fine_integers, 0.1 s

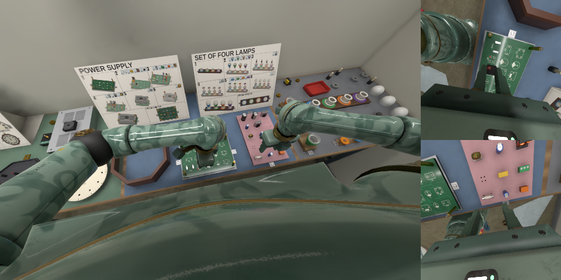R 274 -288 112, 0 0 -100, -1 -100 0, 49. L 283 -11 109, -1 18 -98, 100 2 0, 19. Base. Camera 101 -13 628, 44 -9 -89, -21 -98 0
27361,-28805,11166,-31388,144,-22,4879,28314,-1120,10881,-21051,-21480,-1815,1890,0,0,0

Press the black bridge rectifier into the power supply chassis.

27381,-28805,11158,-31388,143,-21,4879,28326,-1144,10874,-21048,-21475,-1817,895,-4,-16,1
